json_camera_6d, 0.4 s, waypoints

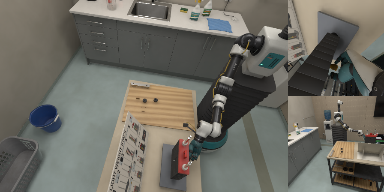R 248 381 880, -48 70 -52, 0 60 80, 18, tips 15 24 124, 16 70 126, 6 44 65, -10 42 58, -22 40 53. Base. Camera 1048, 7 -59 -80
{"arm": {"position": [0.248, 0.381, 0.880], "rotation": [-0.875, -0.384, 0.294, 0.005, 0.601, 0.799], "gripper": 0.018, "thumb": [0.015, 0.024, 0.124], "index": [0.016, 0.070, 0.126], "middle": [0.006, 0.044, 0.065], "ring": [-0.010, 0.042, 0.058], "little": [-0.022, 0.040, 0.053]}, "base": [0.000, 0.000, 0.000]}

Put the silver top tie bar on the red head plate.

{"arm": {"position": [0.254, 0.374, 0.886], "rotation": [-0.873, -0.384, 0.300, 0.008, 0.604, 0.797], "gripper": 0.021, "thumb": [0.015, 0.022, 0.124], "index": [0.015, 0.072, 0.126], "middle": [0.006, 0.043, 0.073], "ring": [-0.010, 0.041, 0.064], "little": [-0.021, 0.039, 0.058]}, "base": [0.000, 0.000, 0.000]}
